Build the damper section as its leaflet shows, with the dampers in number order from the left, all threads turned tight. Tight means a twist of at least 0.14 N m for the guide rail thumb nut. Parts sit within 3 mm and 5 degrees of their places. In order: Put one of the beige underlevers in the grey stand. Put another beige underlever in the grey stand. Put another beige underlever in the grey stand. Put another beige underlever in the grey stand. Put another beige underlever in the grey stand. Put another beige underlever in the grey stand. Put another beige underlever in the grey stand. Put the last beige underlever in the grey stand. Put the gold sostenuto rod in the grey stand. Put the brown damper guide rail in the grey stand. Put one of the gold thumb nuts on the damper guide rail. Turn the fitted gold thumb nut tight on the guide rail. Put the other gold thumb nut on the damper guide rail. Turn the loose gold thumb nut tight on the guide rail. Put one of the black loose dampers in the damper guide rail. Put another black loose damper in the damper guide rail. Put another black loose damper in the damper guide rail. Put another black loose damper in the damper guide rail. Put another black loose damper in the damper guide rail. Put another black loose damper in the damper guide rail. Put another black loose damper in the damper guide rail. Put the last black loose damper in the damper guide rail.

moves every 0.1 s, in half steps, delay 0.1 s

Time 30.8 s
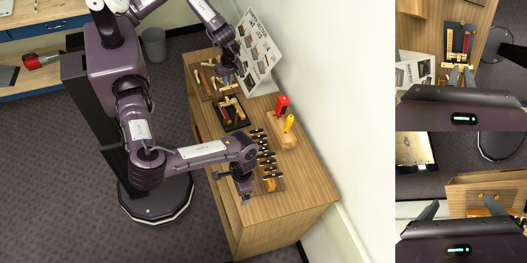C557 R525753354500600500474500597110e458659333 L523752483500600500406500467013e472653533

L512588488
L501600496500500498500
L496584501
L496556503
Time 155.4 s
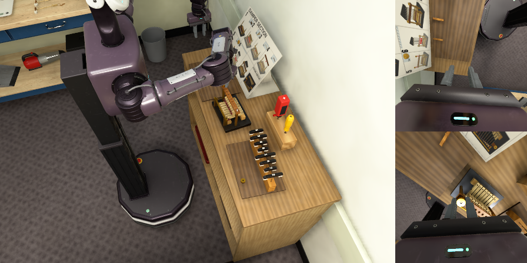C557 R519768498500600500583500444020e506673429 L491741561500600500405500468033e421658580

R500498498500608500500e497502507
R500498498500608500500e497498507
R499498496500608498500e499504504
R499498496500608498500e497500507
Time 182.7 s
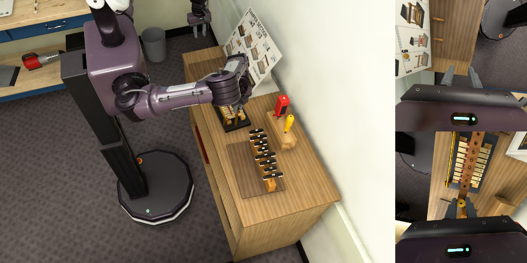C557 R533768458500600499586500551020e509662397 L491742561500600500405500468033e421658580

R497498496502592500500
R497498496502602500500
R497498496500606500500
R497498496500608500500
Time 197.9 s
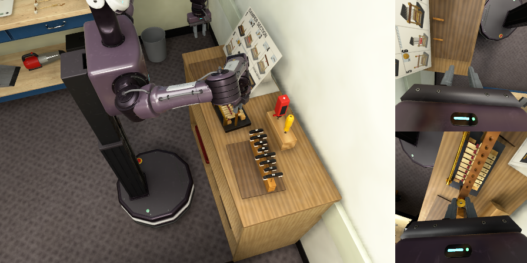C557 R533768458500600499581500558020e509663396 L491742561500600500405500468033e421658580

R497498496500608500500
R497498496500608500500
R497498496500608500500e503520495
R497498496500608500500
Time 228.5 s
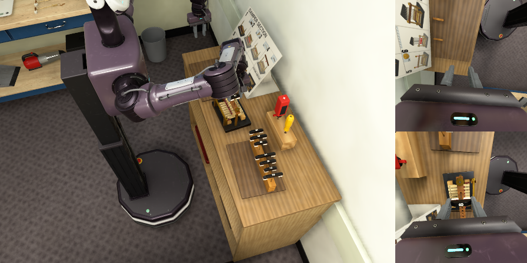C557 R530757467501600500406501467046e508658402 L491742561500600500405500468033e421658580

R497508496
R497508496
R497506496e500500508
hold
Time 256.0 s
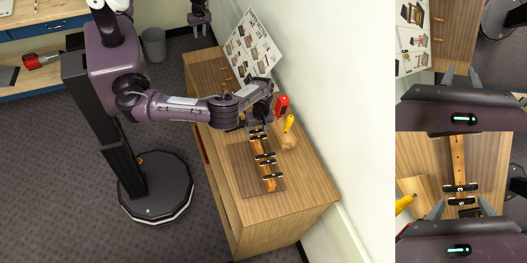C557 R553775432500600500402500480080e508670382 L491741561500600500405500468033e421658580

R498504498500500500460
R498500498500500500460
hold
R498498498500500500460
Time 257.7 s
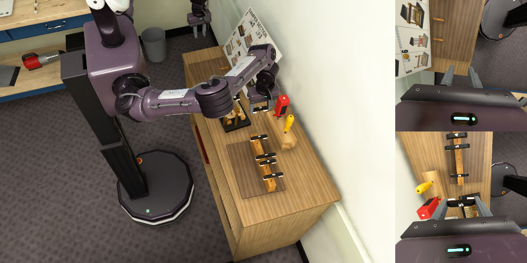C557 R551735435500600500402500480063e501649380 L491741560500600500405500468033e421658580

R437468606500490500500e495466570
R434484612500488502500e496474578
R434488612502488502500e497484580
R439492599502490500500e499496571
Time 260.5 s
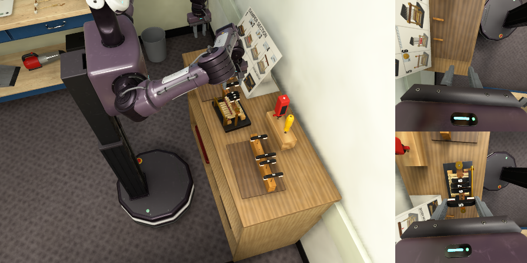C557 R527747477500600500405500467064e504650410 L491742561500600500405500468033e421658580

R497508496
R497510496
R498510498
R500510498
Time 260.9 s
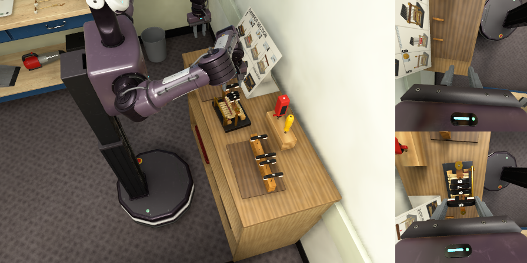C557 R527750477500600501405500467064e505651410 L491741561500600500405500468033e421658580

R499510496
R497510496
R497510496
R497510496
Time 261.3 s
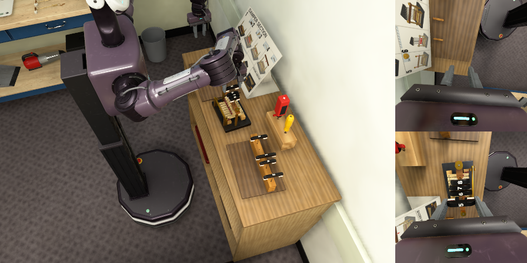C557 R527752477500600501405500467064e505653410 L491742561500600500405500468033e421658580

R498508498
R498510498
R499510496
R499510496
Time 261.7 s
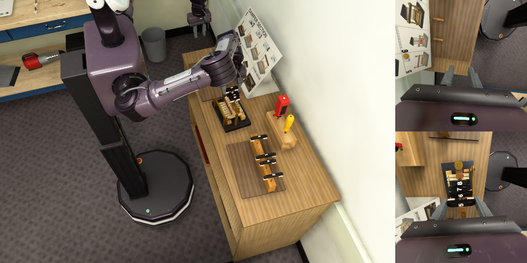C557 R527755477500600500406500467064e506654411 L491741561500600500405500468033e421658580

R499508496
R499510496
R499510496e500502510
R497510496
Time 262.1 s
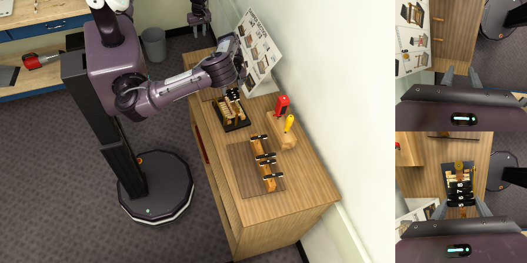C557 R527757477500600501405500467064e507656411 L491741561500600500405500468033e421658580

R497508496500500500500
R497508496
R499506496
R499504496
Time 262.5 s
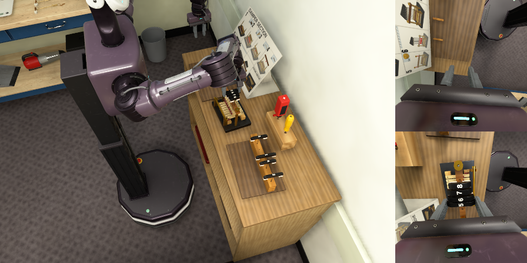C557 R527760477499600501406500467064e507656412 L491742561500600500405500468033e421658580

hold
hold
R499500496500500500512
hold
hold
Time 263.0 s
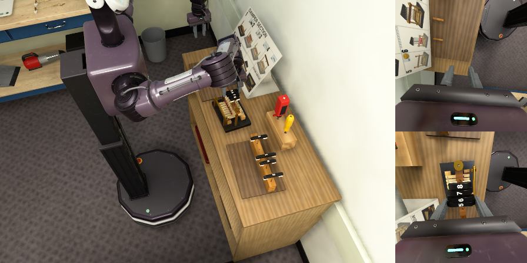C557 R527760477499600501406499467064e507656412 L491742561500600500405500468033e421658580

hold
R498500498
hold
R497490496
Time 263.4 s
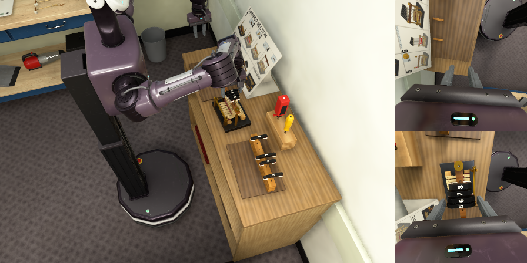C557 R527760477499600501406499467076e507657412 L491742561500600500405500468033e421658580

R499478494
R507470474500500500510
R518470446
R529480417500502500500
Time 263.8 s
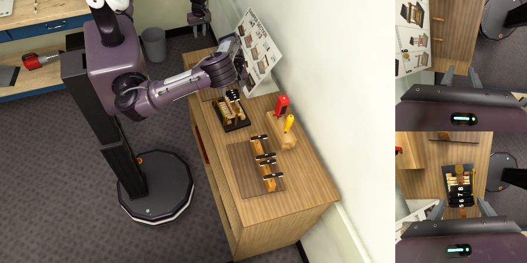C557 R529755471499600500406500467076e506653406 L491742561500600500405500468033e421658580

R539498395500504500500e497492429
R544510386500506500500e499510419
R543514384500508500500e498526415
R543514382500506500500e494534416
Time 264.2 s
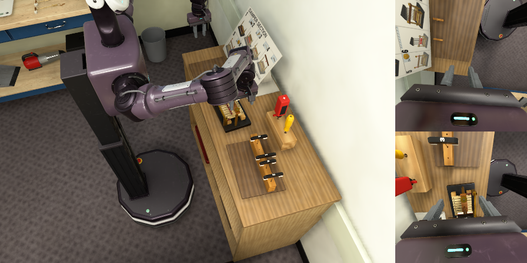C557 R539756447499600501404500472086e505655387 L491741560500600500405500468033e421658580

R543512382500506498500e490530425
R543510384498508498500e486524436
R543512384498508500500e485528444
R543512384500506500500
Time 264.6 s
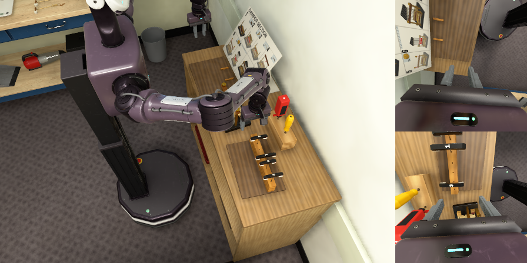C557 R548758425500600500403500476086e503659374 L491742560500600500405500468033e421658580

R543512384500506498500
R541516393500506498500e490528467
R535522404
R525528428
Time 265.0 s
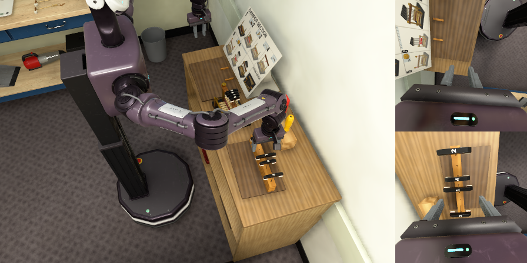C557 R557762400500600501402500480086e499665362 L491741560500600500405500468033e421658580

R513530461
R505526485e510522508
R499518496e507522505
R498508500e505516503
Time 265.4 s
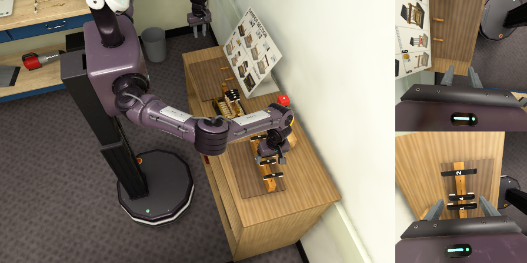C557 R561768392500600501402500480086e499669361 L491741560500600500405500468033e421658580

hold
hold
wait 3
R496498503
hold
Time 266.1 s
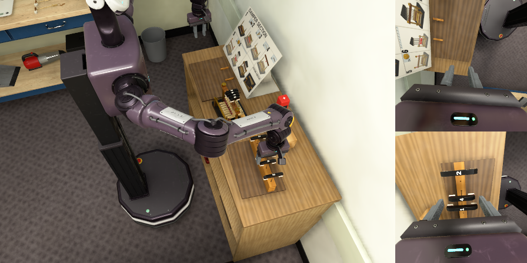C557 R561769392500600500402500480086e499671360 L491741560500600500405500468033e421658580

hold
hold
R498508500
R498520500
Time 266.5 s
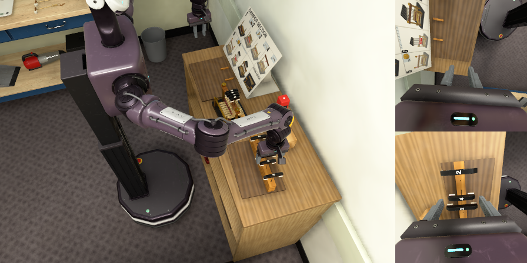C557 R561769393500600500402500480086e499671360 L491741560500600500405500468033e421658580

R498526498
R498524498
R496518501
R496510501500500500460
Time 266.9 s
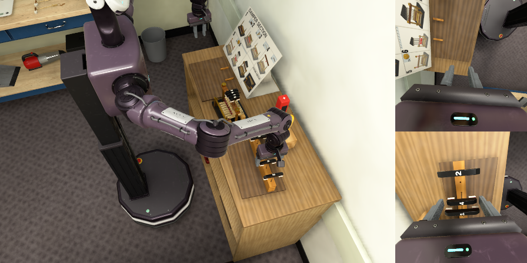C557 R561775393500600500402500480086e500674361 L491741560500600500405500468033e421658580

R496502499500500500460
R498498498500500500460
hold
hold
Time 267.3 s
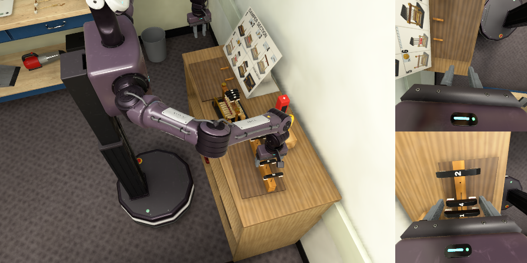C557 R560776393500600500402500480079e500674361 L491741560500600500405500468033e421658580

R498500500500500500460
R498496500500500500490
R498482500500500498490
R498464498500500498490
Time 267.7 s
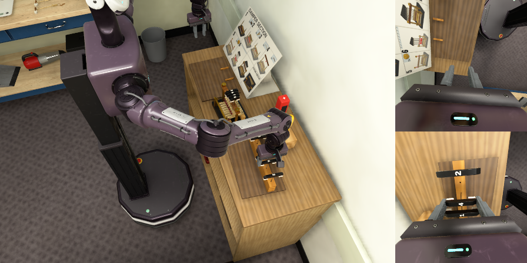C557 R561774393500600500402500480069e500674361 L491741560500600500405500468033e421658580

R498444498
R496428501
R496414501e494464501
R496406503e495458507
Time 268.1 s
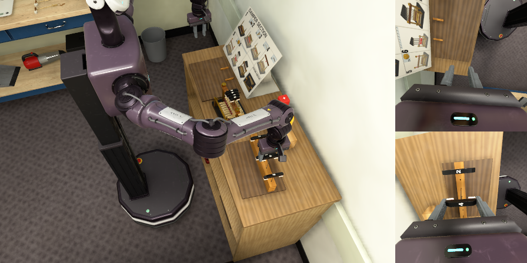C557 R560762393501600500402501480069e498670359 L491741560500600500405500468033e421658580

R490396520e496452513
R480392545e496440523
R468412577e501436538
R455442604500496502500e509450547
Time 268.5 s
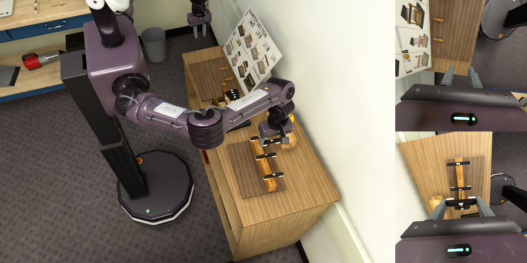C557 R558739400501600500402501480069e495658360 L491741560500600500405500468033e421658580

R449464620500494502500e513456557
R450474623500494502500e516466562
R450478621500494500500e515466568
R448478622502494500500e514468573
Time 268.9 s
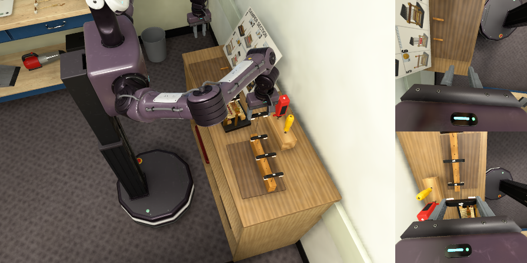C557 R547732426500600500403500476069e497648371 L491742561500600500405500468033e421658580

R448476622502494500500e515476577
R448476622502492502500e512482583
R450478621502492502500e501474593
R452478621502494500500e498478596
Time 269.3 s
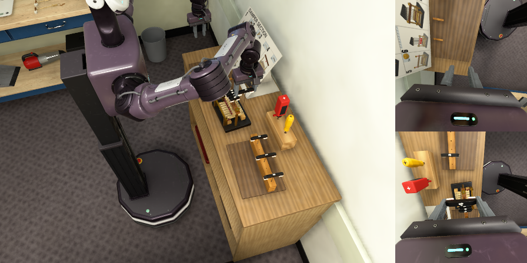C557 R535726457500600500404500470069e499640393 L491742561500600500405500468033e421658580

R452486613502496500500e499492592
R457502598502496500505
R471536564
R484568534
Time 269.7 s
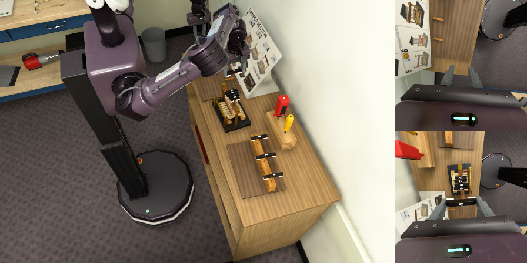C557 R527726478500600500405500468069e498639407 L491742561500600500405500468033e421658580

R494570509
R498554498
R497534496
R497518496500500500500
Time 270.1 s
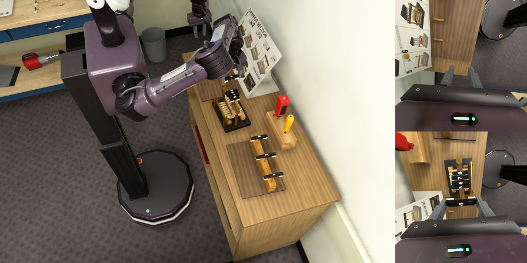C557 R526740481500600501405500468070e502647411 L491741560500600500405500468033e421658580

hold
hold
hold
R499500496
hold
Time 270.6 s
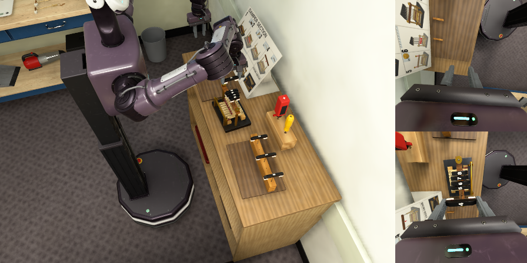C557 R525742481500600501405500468070e503648412 L491742561500600500405500468033e421658580

hold
R497498494
hold
R499498494
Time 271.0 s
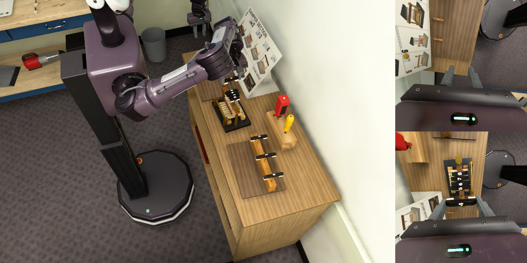C557 R525742480500600501405500468070e503648411 L491742561500600500405500468033e421658580

hold
hold
hold
R498502498
R498506498
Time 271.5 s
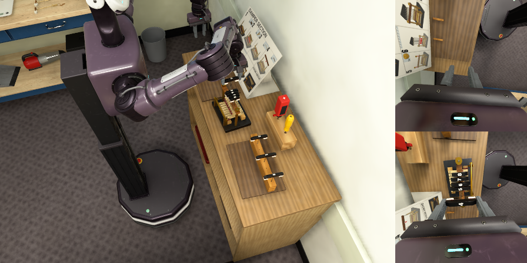C557 R526742480500600501405500468070e503648411 L491741561500600500405500468033e421658580

R498508498
R498508498
R497510496
R497510496
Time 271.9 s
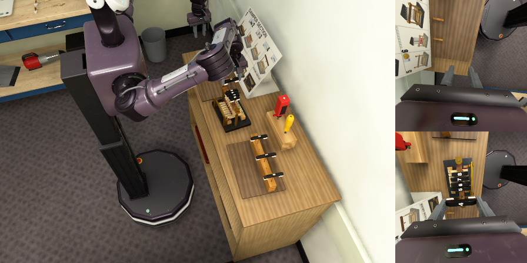C557 R526744481500600501405500468070e504649412 L491742561500600500405500468033e421658580

R497510496
R498510498e500502510
R498508498
R497508496
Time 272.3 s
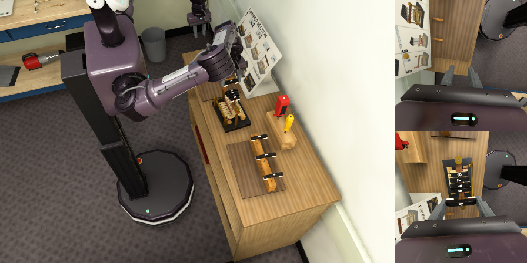C557 R526746481500600501405500468070e504650413 L491741561500600500405500468033e421658580

R499510496
R499510496
R499510496
R497510496
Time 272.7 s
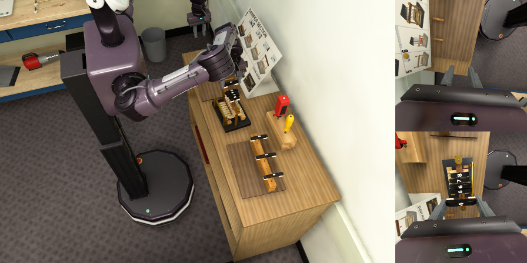C557 R526749480500600501405500468070e504651413 L491742561500600500405500468033e421658580

R498508498
R498508498
R497510496
R497510496
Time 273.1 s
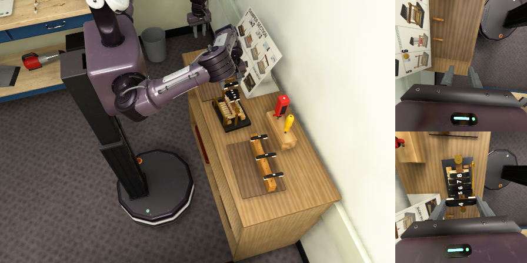C557 R526751481500600501405500468070e505653413 L491742561500600500405500468033e421658580

R499510496
R500510498
R498510498
R497508496
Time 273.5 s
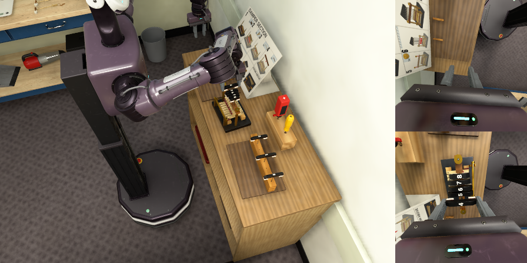C557 R526753481500600501405500468070e505654413 L491741561500600500405500468033e421658580

R497508496
R497510496
R499510496
R499510496
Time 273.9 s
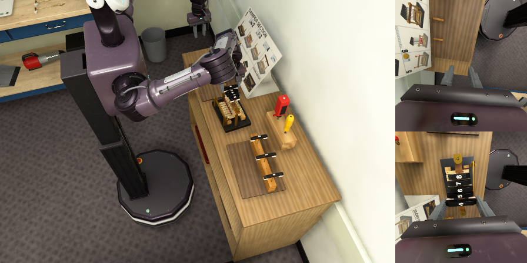C557 R525756481500600501405500468070e506655414 L491742561500600500405500468033e421658580

R499510496
R497510496
R497508496
R499506496
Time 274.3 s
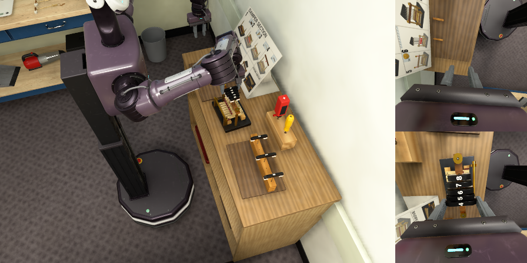C557 R526758480500600501405500468070e506656414 L491742561500600500405500468033e421658580

R499504496
hold
hold
R497500496500500500512
hold
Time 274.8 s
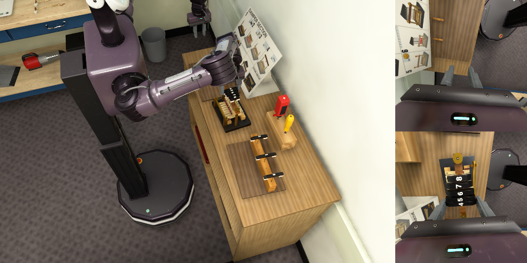C557 R526759480500600501405500468070e507657414 L491741561500600500405500468033e421658580

hold
hold
hold
hold
R500494498
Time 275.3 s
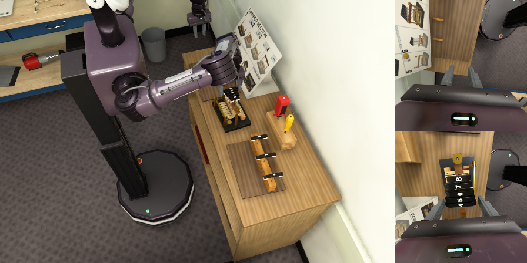C557 R526760480500600501405500468082e507657414 L491742561500600500405500468033e421658580

R499482496
R500468492500500500510
R512454469
R526450442e492468459
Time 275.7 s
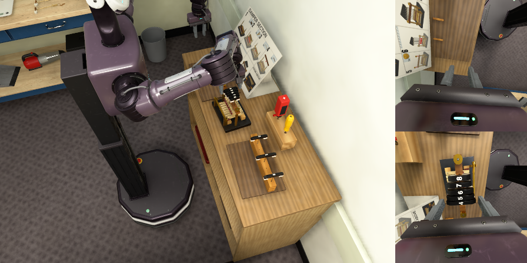C557 R526756480500600501405500468082e506655413 L491742561500600500405500468033e421658580

R539476415500504500500e495478444
R549506395500508500500
R554524388500508500500
R556530386498510500500e505530430
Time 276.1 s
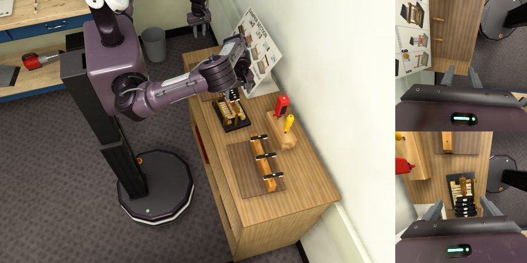C557 R534751463500600501404500471092e505651399 L491741561500600500405500468033e421658580

R554532386498510500500e507548428
R552532388500510498500e502544435
R549534395500508498500e498540447
R542538409500506498500e501544463
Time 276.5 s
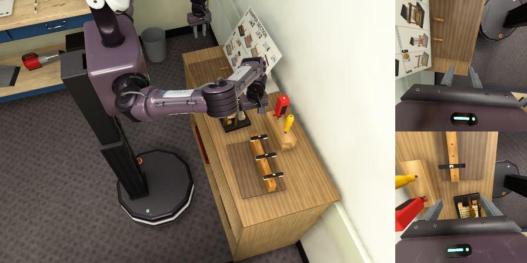C557 R547758438500600501403500478092e506659382 L491742561500600500405500468033e421658580

R527540438
R512536469
R504526489498500500500
R500514498e508520511
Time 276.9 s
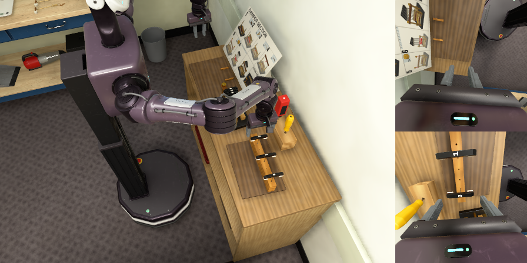C557 R554767424500600500402500480092e505666376 L491741560500600500405500468033e421658580

R498506500
hold
hold
hold
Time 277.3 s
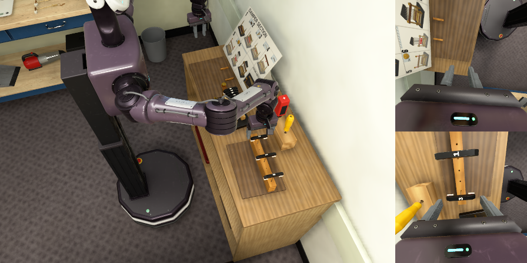C557 R554769424500600500402500480092e506668376 L491741561500600500405500468033e421658580

hold
R496498501
R496498503
hold
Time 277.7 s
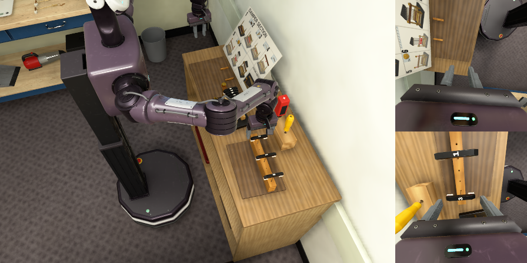C557 R554769424500600500402500480092e506668376 L491741561500600500405500468033e421658580

hold
hold
R499508496
R503518495
R501524496
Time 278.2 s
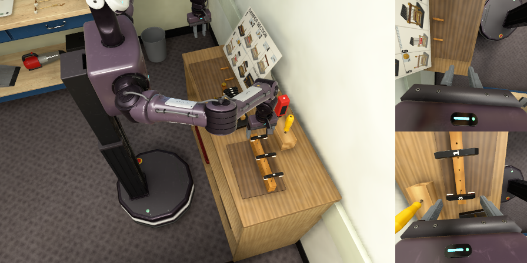C557 R554770424500600500402500480092e506668376 L491741561500600500405500468033e421658580

R500524498
R498520498
R498510498500502500460
R498504498502502500460
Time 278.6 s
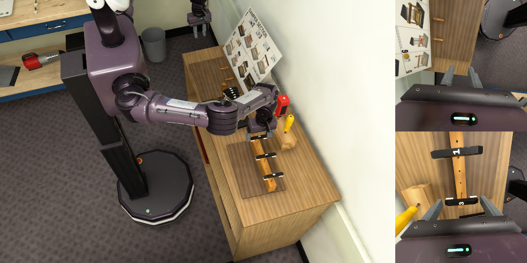C557 R555775424500600500402500480092e507671377 L491741561500600500405500468033e421658580

R498500498502500498460
hold
R498498498500500500500
R498498498500500500460
